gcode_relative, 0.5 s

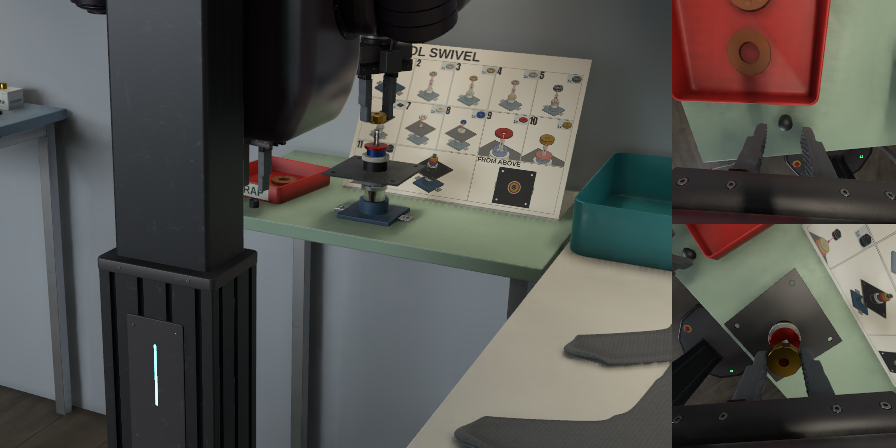R 495 -19 183, 0 0 -100, 84 -54 0, 35. L 435 188 48, 0 0 -100, -23 -97 0, 36. Base. Camera -1122 -642 560, 87 37 -32, 40 -92 3

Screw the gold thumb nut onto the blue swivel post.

T1 G91 G1 X-0.4 Y-1.5 Z-0.4 A0.0 B0.0 C0.0 S23.7
T2 G91 G1 X0.3 Y-0.9 Z0.1
